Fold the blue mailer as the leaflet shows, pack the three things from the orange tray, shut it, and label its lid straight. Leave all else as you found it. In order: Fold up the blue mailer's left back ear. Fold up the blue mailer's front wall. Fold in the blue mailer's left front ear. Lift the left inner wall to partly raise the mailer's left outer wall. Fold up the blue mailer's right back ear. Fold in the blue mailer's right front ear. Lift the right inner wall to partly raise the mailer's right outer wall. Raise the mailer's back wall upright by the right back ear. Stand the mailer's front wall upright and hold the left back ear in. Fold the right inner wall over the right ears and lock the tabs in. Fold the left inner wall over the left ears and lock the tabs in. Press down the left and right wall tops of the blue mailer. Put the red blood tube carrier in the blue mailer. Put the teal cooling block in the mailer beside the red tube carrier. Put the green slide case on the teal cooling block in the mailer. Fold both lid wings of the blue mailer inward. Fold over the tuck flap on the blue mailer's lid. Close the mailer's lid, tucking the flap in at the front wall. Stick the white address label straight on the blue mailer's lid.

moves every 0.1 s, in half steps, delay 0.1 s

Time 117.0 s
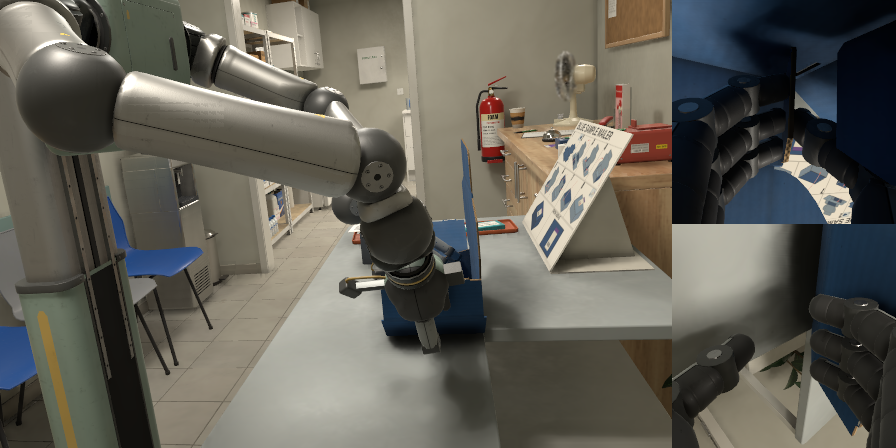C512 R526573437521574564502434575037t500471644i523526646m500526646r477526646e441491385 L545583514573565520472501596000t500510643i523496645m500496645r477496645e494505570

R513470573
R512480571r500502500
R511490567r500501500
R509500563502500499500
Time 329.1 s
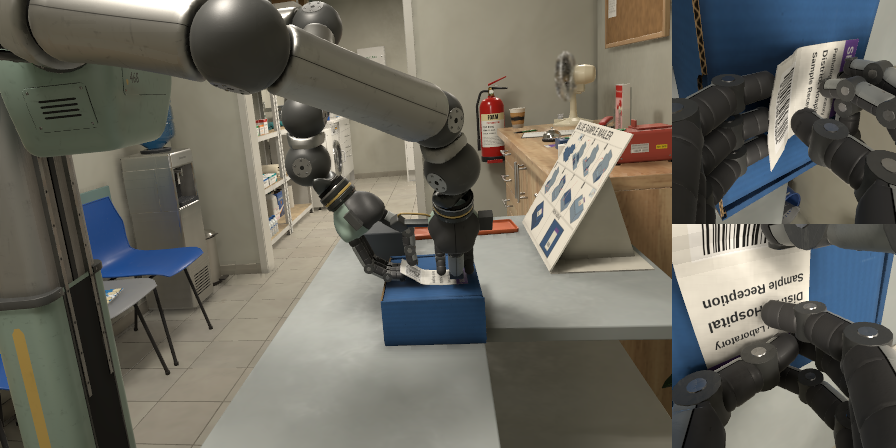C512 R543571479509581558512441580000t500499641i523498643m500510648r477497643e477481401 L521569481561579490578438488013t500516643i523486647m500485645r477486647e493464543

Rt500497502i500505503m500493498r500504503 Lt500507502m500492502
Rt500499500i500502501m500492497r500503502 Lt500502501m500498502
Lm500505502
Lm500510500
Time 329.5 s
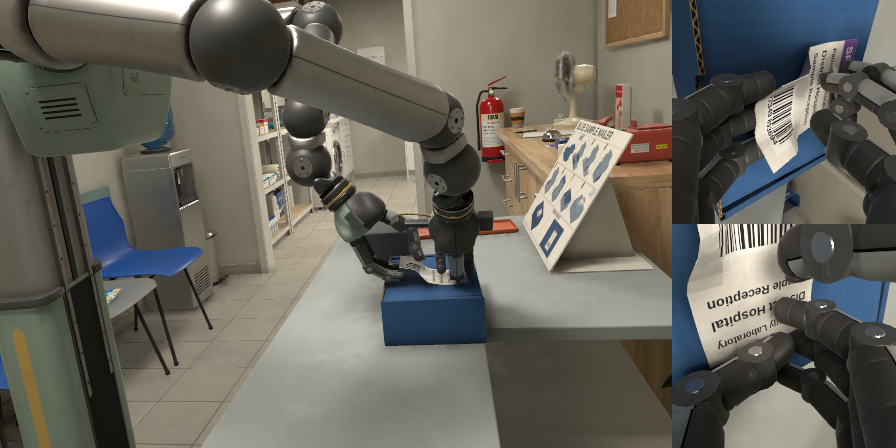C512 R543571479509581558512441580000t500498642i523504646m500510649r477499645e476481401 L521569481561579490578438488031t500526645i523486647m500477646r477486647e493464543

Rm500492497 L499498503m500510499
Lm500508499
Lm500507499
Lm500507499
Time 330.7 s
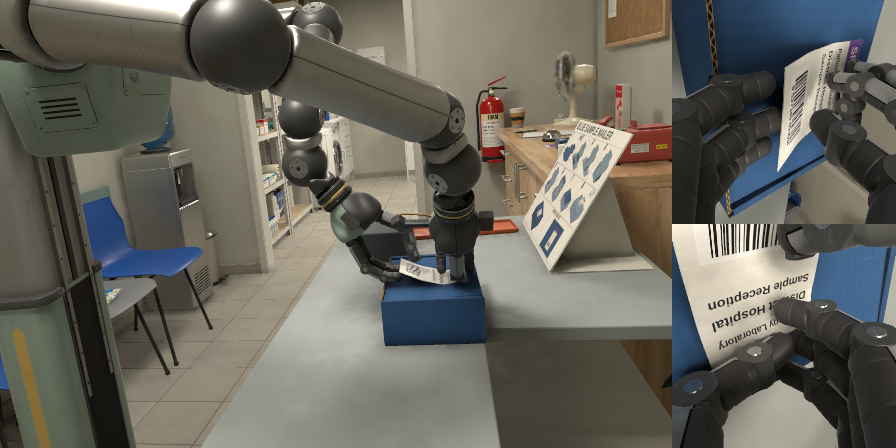C512 R543571479509581558512441580000t500497642i523504645m500509648r477501646e477481401 L519569481561579490578438488015t500526645i523486647m500493646r477486647e493465544

Lt500501500
Rt500498502i500501501m500493498
L493498503
Rt500497501m500494497r500501500 L488498503
Rt500499500i500499499m500493497r500499500 L488498503
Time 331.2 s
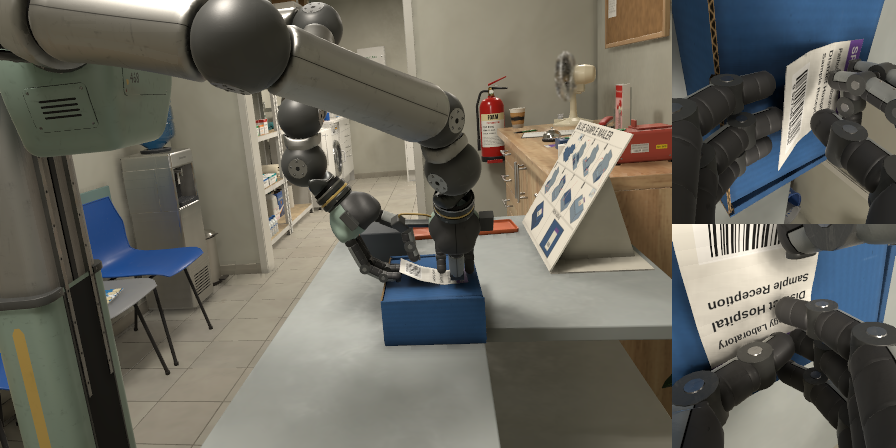C512 R543571478509581558512441580000t500498642i523504646m500510649r477501646e477481401 L519569481561579490578439488016t500526645i523486647m500493646r477486647e493465543

Rt500500499m500492497 L488498503
Rt500499500m500493497 L491500504
Rt500497501i500501500m500494498r500501500
Ri500501501m500495498
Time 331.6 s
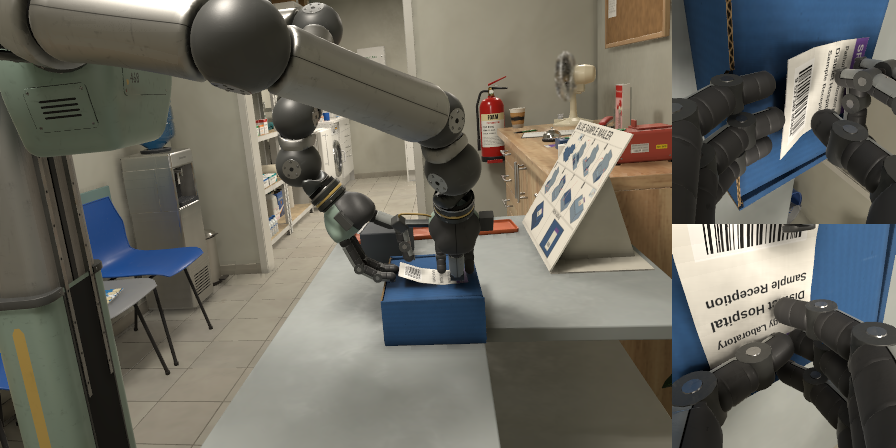C512 R543571479509581558512441580000t500497642i523503645m500509648r477501646e477481401 L517569482561579490578438488016t500527645i523486647m500493646r477486647e493465543

hold
hold
hold
Rt500500501i500498499m500493497r500499499 L490496502
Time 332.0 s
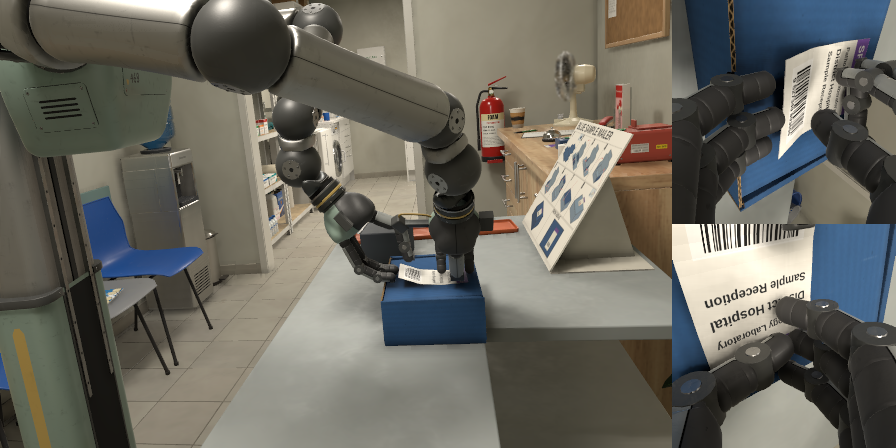C512 R543571479509581558512441580000t500497641i523505646m500509648r477502646e477481401 L517569482561579490578439488016t500527645i523486647m500493646r477486647e493465543

Rt500501500r500498499 L480492504
Rt500499501i500499500m500494498r500499500 L472486505
R494504502500500500500t500496502i500501501m500496499r500500501 L468478507
L466466512e499478498
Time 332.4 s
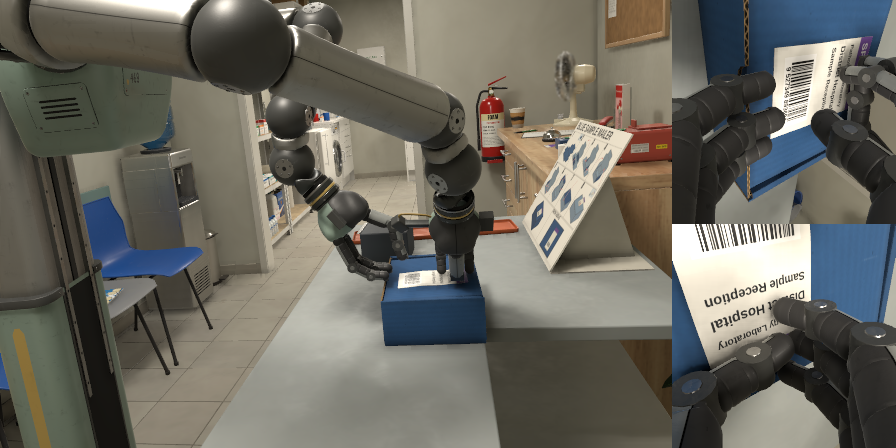C512 R543571479509581558512441580000t500497641i523503646m500509648r477502645e477481401 L513568482561579490578439488016t500527645i523486647m500493646r477486647e493465543

Ri500501500 L468456522498500501500e502468510
Rt500499500i500499499m500494497r500500499 L480458550499502503500
Rr500499499 L494464578500502504500
Rt500498501m500495498 L509462594498502505500
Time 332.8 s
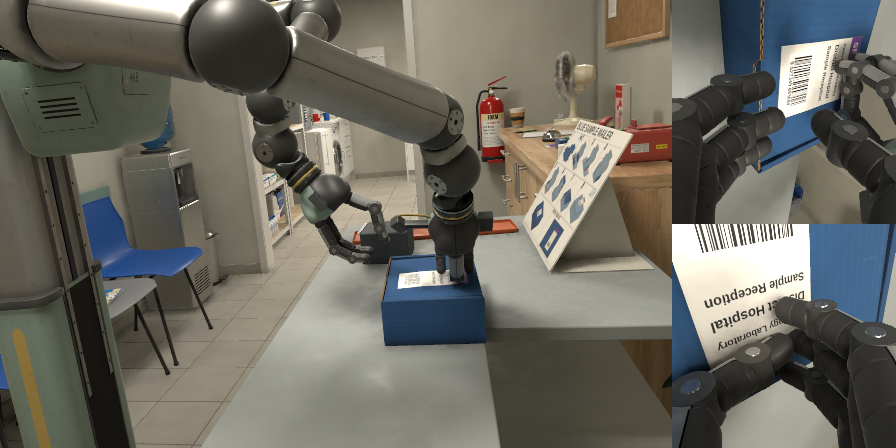C512 R543571478509580559512441580000t500497641i523504646m500509648r477502646e476481401 L507559490560580489579439487016t500527645i523486647m500493646r477486647e494456552

Rt500499501m500494498 L509468598499502507500
L508468596499502507500e485464628
Rr500499500 L507468595498502505500e472466634
Rt500500501m500493498 L509468594498502505500e458472637
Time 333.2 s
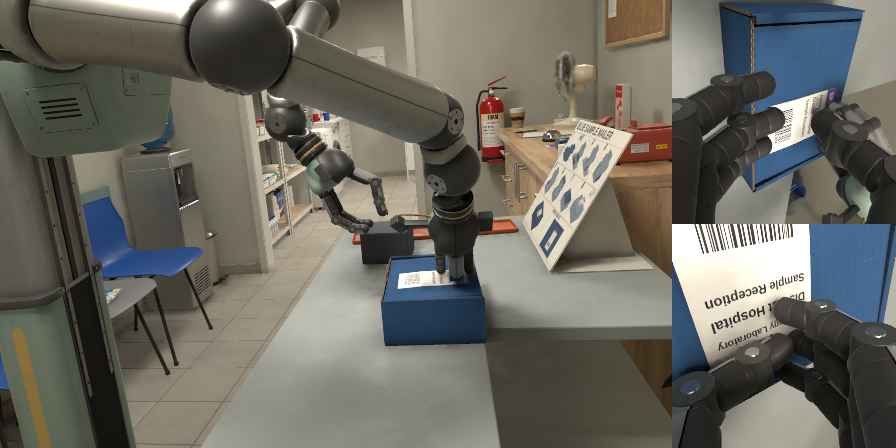C512 R543571479509581558512441580000t500497641i523503646m500509648r477502645e476481401 L509553508556582488581442487016t500527645i523486647m500493646r477486647e493450573

L510468596499502507500
L510470596499502507500
Rt500500501m500493497 L508472590498500505500
Rt500498502i500501501m500494498r500500501 L503482553499500503500
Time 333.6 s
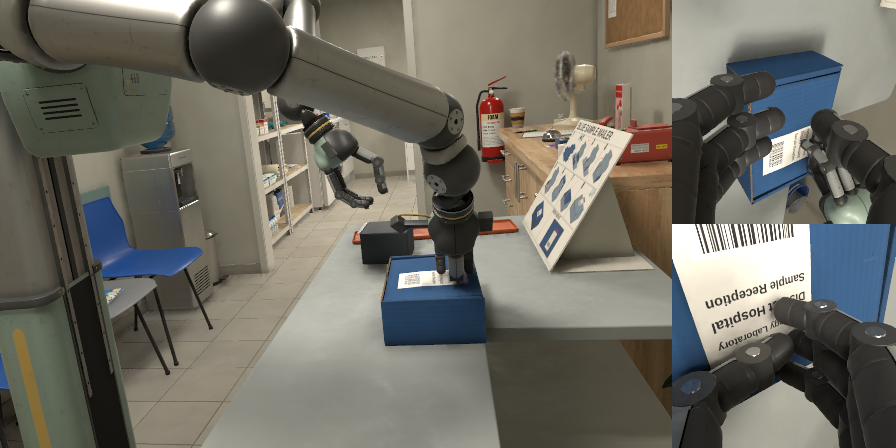C512 R543571479509581558512441580000t500497641i523503645m500509649r477502646e476481400 L512545531552584485583446487016t500527645i523486647m500493646r477486647e477445609

Rm500495498
Rt500500501i500500499m500493497r500499500
Ri500499499
hold
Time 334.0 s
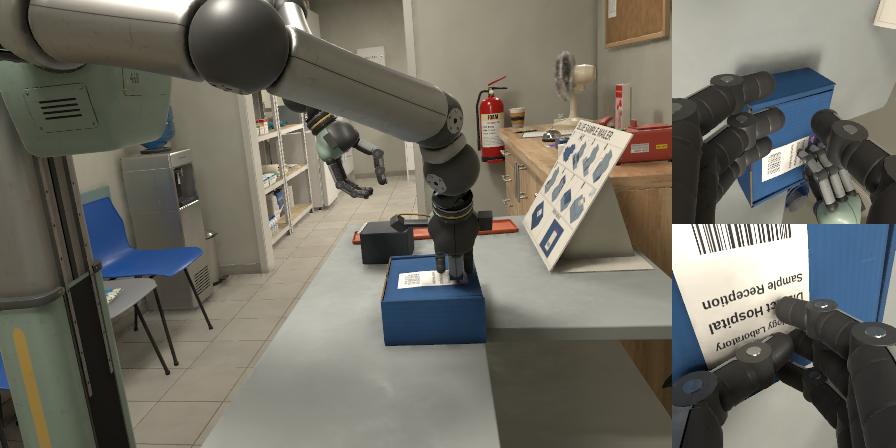C512 R543571479509581558512441580000t500497642i523504646m500509649r477501646e476481401 L512544535551584485584447487016t500527645i523486647m500493646r477486647e475445612

Rt500500501m500492497
R496498502e505492507
R496488502
R496478502t500501500r500500499 L498498501
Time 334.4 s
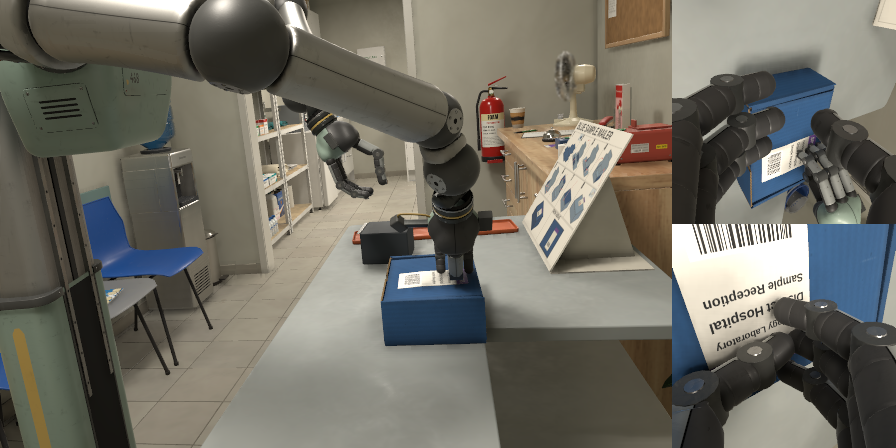C512 R543571479509581558512441580000t500497643i523503645m500509649r477501646e477481400 L512544535551584485584447487016t500527645i523486647m500493646r477486647e475445612

R497470499t500503499i500499500m500491497
R496476500t500504498m500491496
Rt500505498i500498500r500499500
Rm500490496
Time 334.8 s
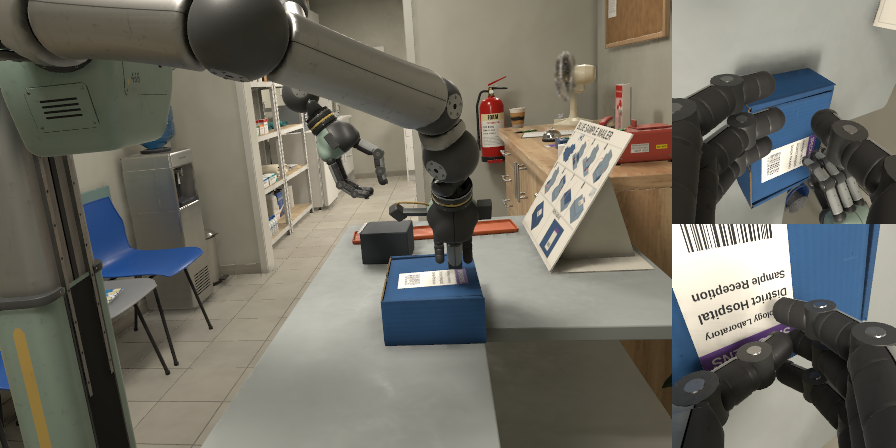C512 R542566479509581558512441580000t500497643i523503645m500509649r477500645e476478399 L512544535551585485584447487016t500527645i523486647m500493646r477486647e475445612

R498498501t500506497i500498499
hold
Rt500499500i500502501m500493497r500502501
R497498499t500497501i500503501m500494497r500503501
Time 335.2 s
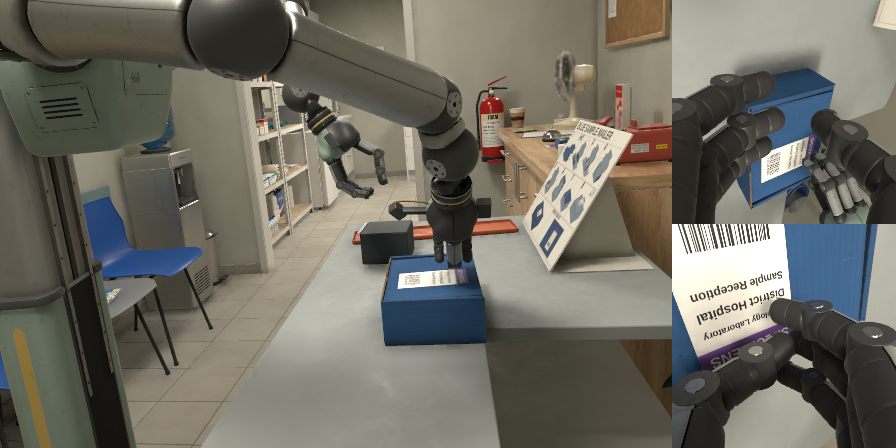C512 R543566479509581558512441580000t500498642i523501645m500509649r477499645e476478399 L512544535551585485584447487016t500527645i523486647m500493646r477486647e475445612

hold
hold
R494498500479502502500t500498500i500502500m500496498r500502500
R493498503459500506500t500494501i500506501m500502499r500506501
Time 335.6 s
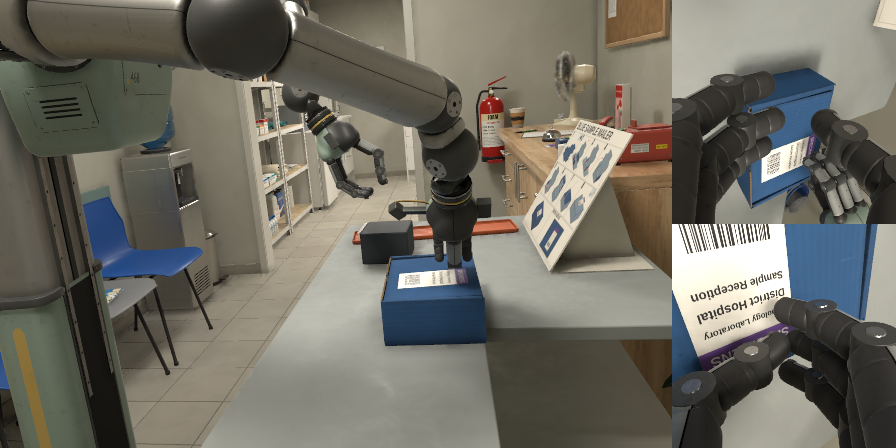C512 R542566479509584553513446583000t500495643i523504646m500508648r477502646e478476401 L512544535551585485584447487016t500527645i523486647m500493646r477486647e475445612

R492496508451500508500t500488501i500510501m500507499r500512501
R490498507449500508500t500488501i500511501m500509499r500512501
R489498505449500508500
R490498502453500507500i500504500m500504500
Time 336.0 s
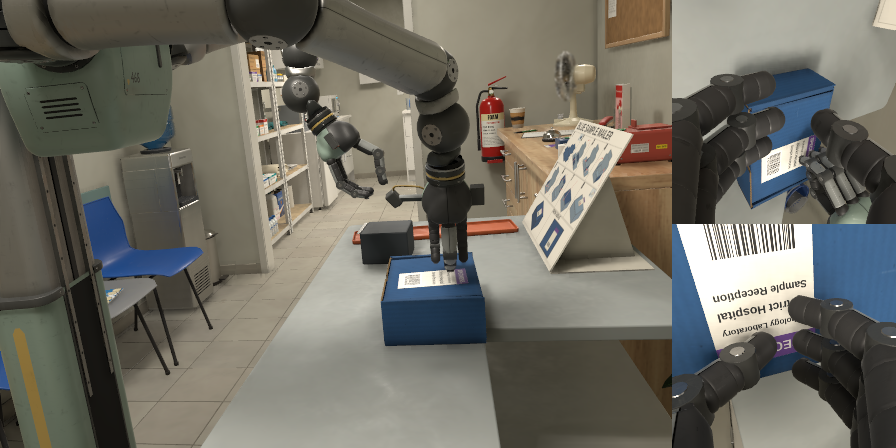C512 R541567479503598520515480597014t500484644i523515647m500516647r477514647e486468420 L512544536551585485584447487016t500527645i523486647m500493646r477486647e475445612

R492504501463500505500m500501500
R494510500476500504500
R495512498487500501500t500500501m500499500
R497514497
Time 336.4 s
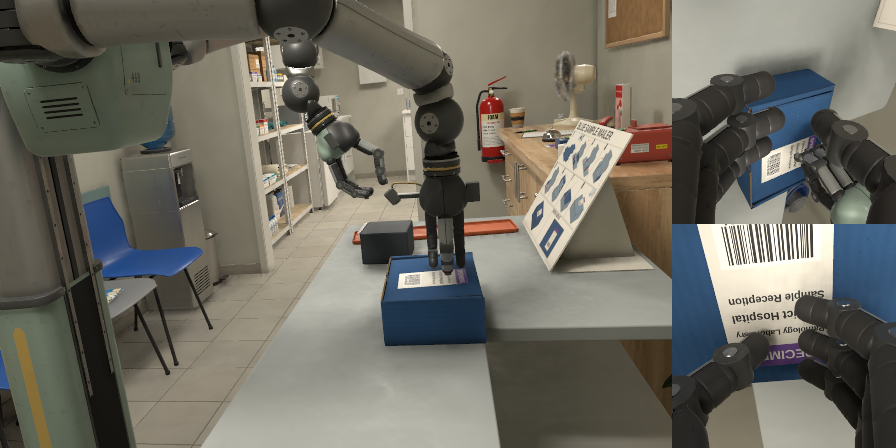C512 R540568479500600501516499599017t500482644i523516646m500517647r477516647e488467433 L512544536551585485584447487016t500527645i523486647m500493646r477486647e475445612

R497516497
R497514497
R497510497
Rt500501500r500501500
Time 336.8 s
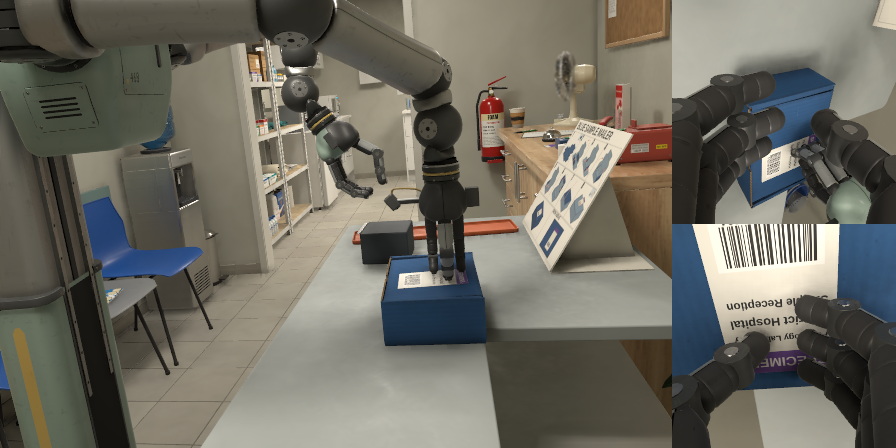C512 R540570479501600500516500599016t500482645i523516646m500516647r477515646e488468435 L512543536551584485584447487016t500527645i523486647m500493646r477486647e475445612

R497510497
hold
R497508497r500502501
R497498497
R492486497e501486497
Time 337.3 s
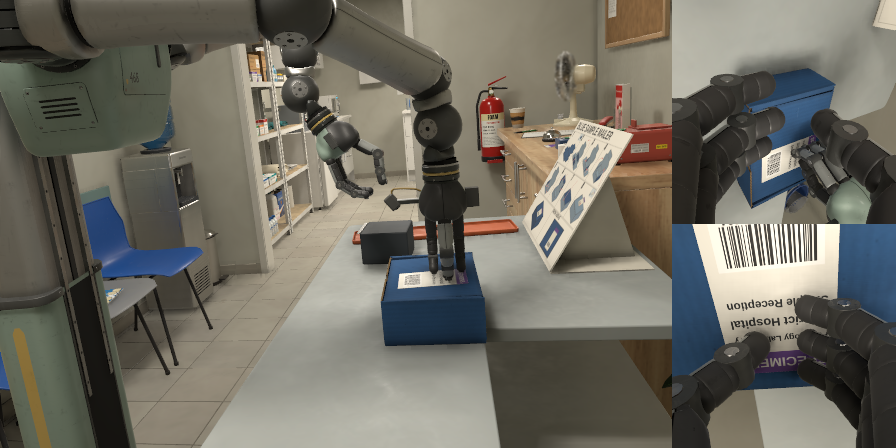C512 R540570479501600500516500599016t500482645i523516646m500516647r477515646e488468435 L512544536551584485584447487016t500527645i523486647m500493646r477486647e475445612

R478480500
R462480503501500497500r500499500
R448488507500500496500r500499500
R444496506498500496500 L497498497
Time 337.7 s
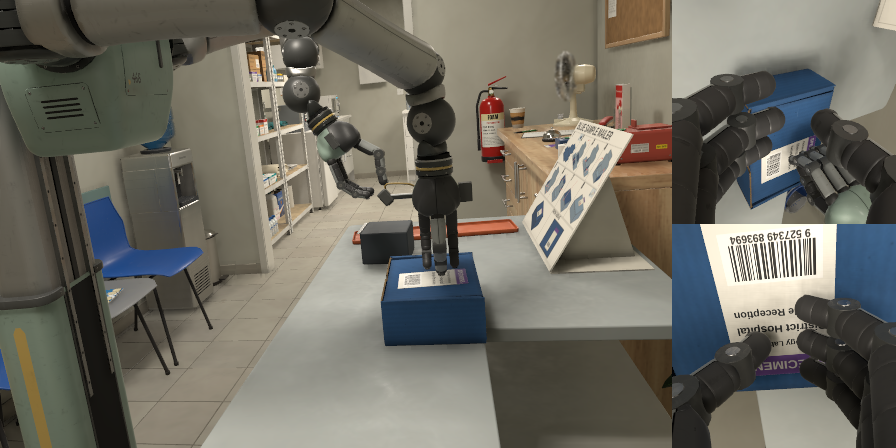C512 R536568480501600500516500599016t500483645i523516646m500516647r477517647e488465431 L512544536551585485584447487016t500527645i523486647m500493646r477486647e475445612

R453504507499500498500
R469510504
R485514500
R494516500
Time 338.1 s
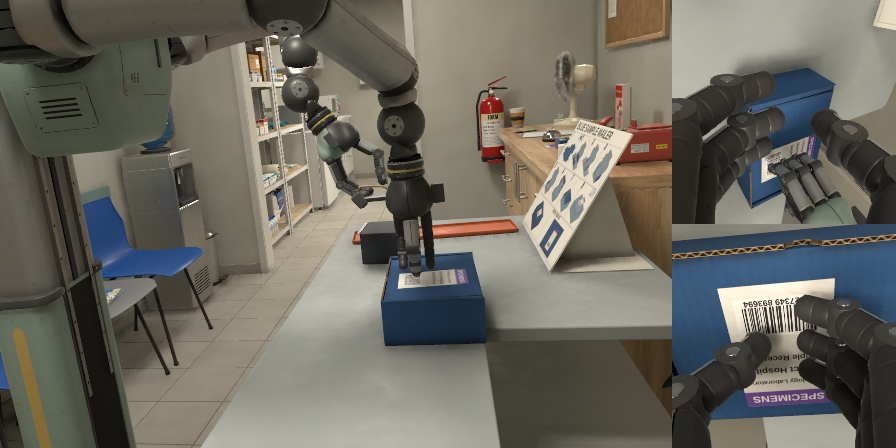C512 R526568481503600499516500599016t500483645i523516646m500516647r477516647e488466426 L512544536551584485584447487016t500527645i523486647m500493646r477486647e475445612

R497516499
R497514499
R497510497499500498500
hold
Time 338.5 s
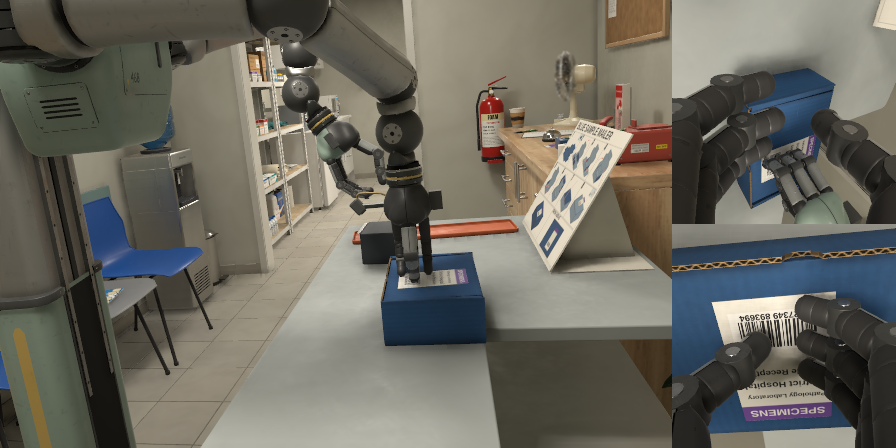C512 R526571481503600499516500599015t500483645i523516646m500516647r477516647e488467426 L512544536551584485584447487016t500527645i523486647m500493646r477486647e475445612

hold
R498486496502500504500t500498500i500502500m500502500r500502500 L505494522498502505500t500496500i500494500m500486501r500494500
R497462493502500506500t500494500i500506500m500506500r500507500 L508488540498502510500t500499500i500490500m500483501r500490500
R491442480506500504500t500491500i500509500m500509500r500509500e491464463 L502488532t500503500i500488500m500482500r500488499
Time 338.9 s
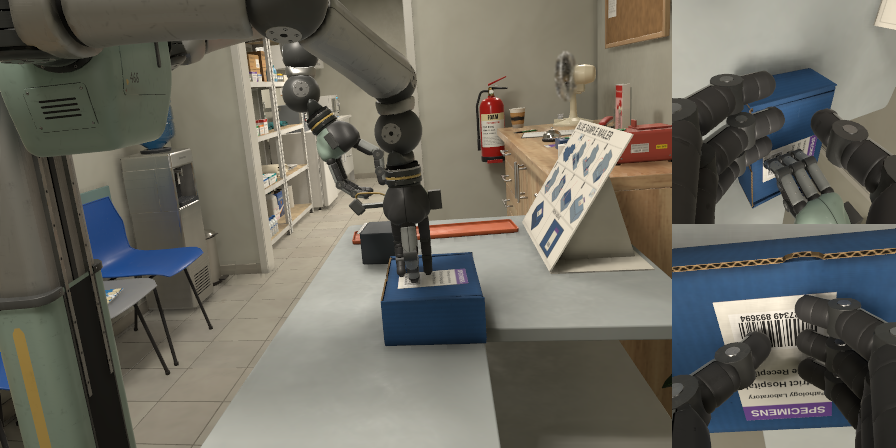C512 R526570481503600499516500599016t500482645i523516646m500516647r477516647e487467426 L513543537550585484584448487018t500526645i523485647m500491646r477485647e473446615

R483440459512500502500t500489500i500510500m500511500r500511500e482464427 Lt500508500i500488500m500485500r500487500e493508509
R472448429519500499500t500489500i500511500m500511500r500511500e465472387 Lt500511500i500488500m500487500r500488500
R465458411523500499500t500488500i500511500m500511500r500511500 Lt500512500i500488500m500488500r500488500
R465458406525500498500t500488500i500512500m500511500r500511500 Lt500512500i500488500m500488500r500488500
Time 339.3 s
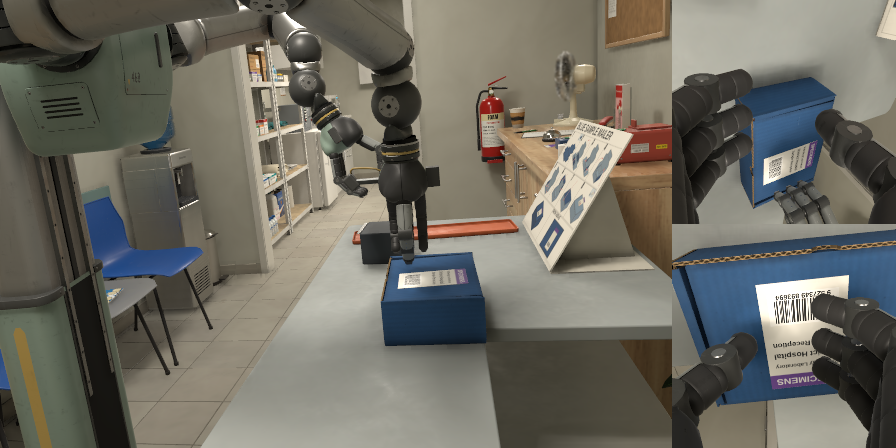C512 R523558473502600508516492598037t500472645i523527646m500527647r477527647e483460410 L513542542547586483586450487043t500531645i523470647m500470647r477470647e468446620

R464460409527500497500t500487500i500512500m500512500r500511500 Lt500510500i500490500m500490500r500490500
R463460412524500496500t500490500i500509500m500510500r500509500 Lt500507500
R462460410524500496500i500506500
R463460412524500496500
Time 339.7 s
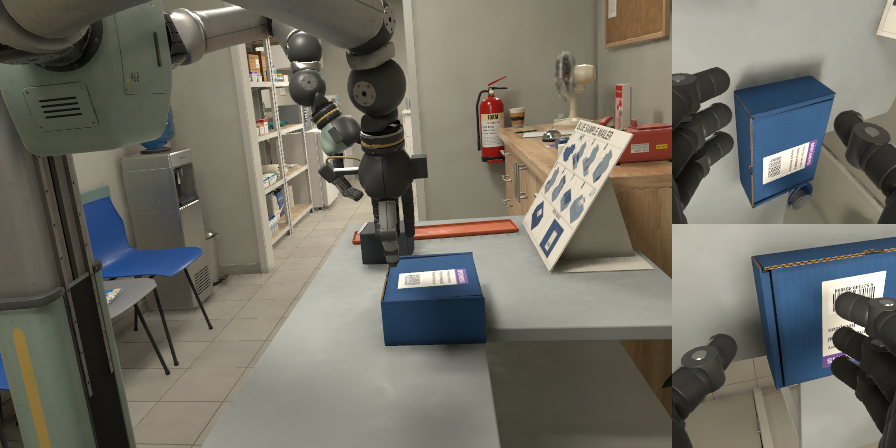C512 R515550453505596527515473595064t500459645i523540647m500540647r477540647e465459381 L513542541547586483586450487066t500542645i523458647m500458647r477458647e468446620

R465464417523500497500m500501500
R477478447514500498500
hold
R501498502501500502500
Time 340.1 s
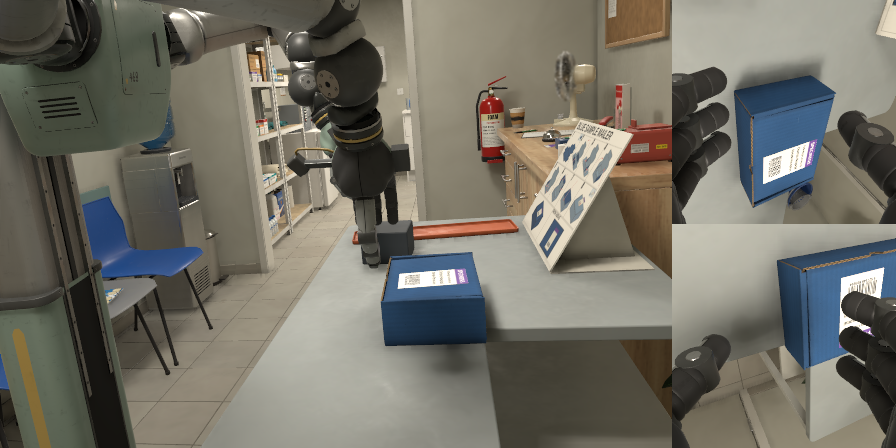C512 R508542437507591541514458590069t500456645i523543647m500543647r477542647e444460365 L513542541548586483586450487069t500544645i523457647m500457647r477457647e468446620

hold
hold
hold
hold
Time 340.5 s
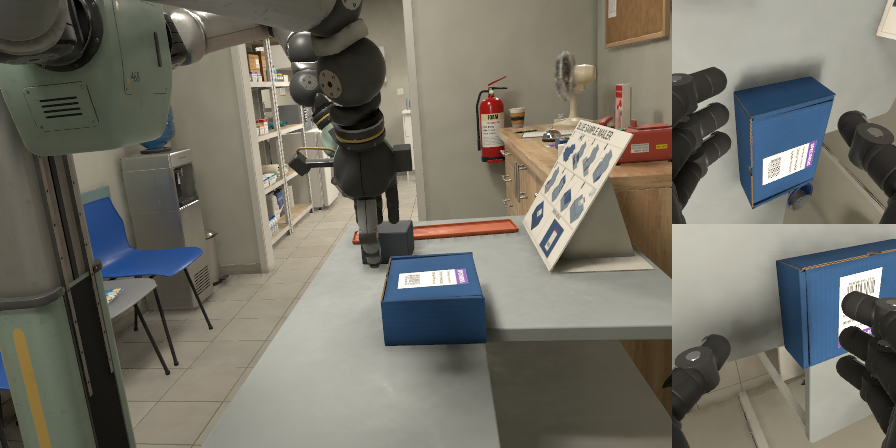C512 R509542437507591542514458589069t500456645i523543647m500543647r477542647e444460365 L513542541547586483586450487069t500544645i523457647m500457647r477457647e468446619

R496498500
R497498499 L497498499
hold
hold
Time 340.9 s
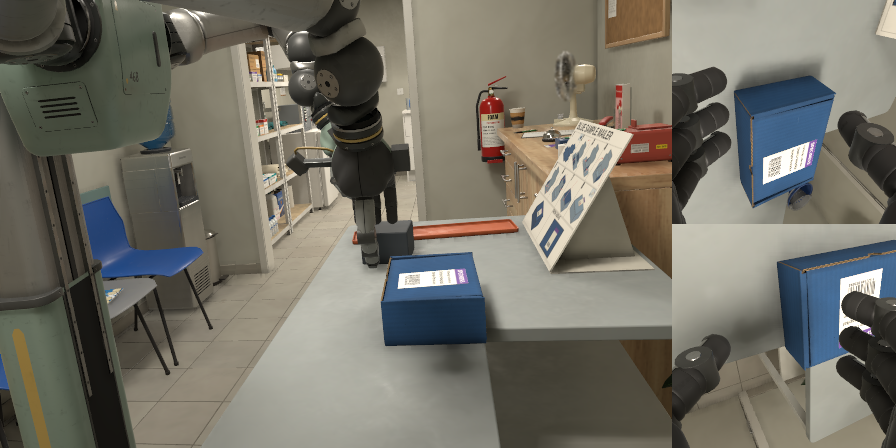C512 R508542437507591542514458589069t500456645i523543647m500543647r477542647e444460365 L513542541548586483586450487069t500544645i523457647m500457647r477457647e469446619

hold
hold
hold
hold
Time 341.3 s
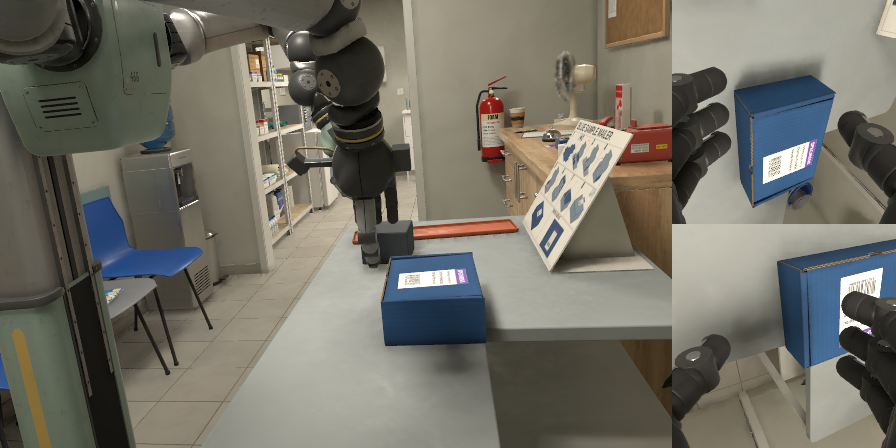C512 R508542437507591542514458589069t500456645i523543647m500543647r477542647e444460365 L513542541548586483586450487069t500544645i523457647m500457647r477457647e469446619

hold
hold
hold
hold
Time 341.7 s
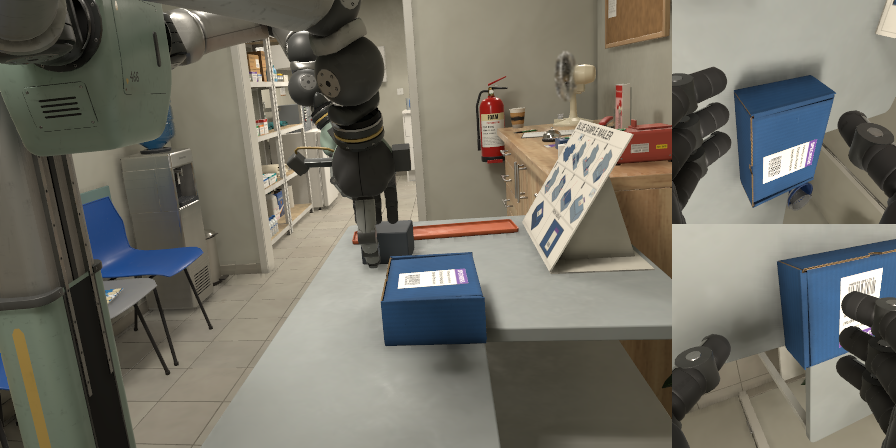C512 R508542437507591542514458589069t500456645i523543647m500543647r477542647e444460365 L513542541548586483586450487069t500544645i523457647m500457647r477457647e469446619

done
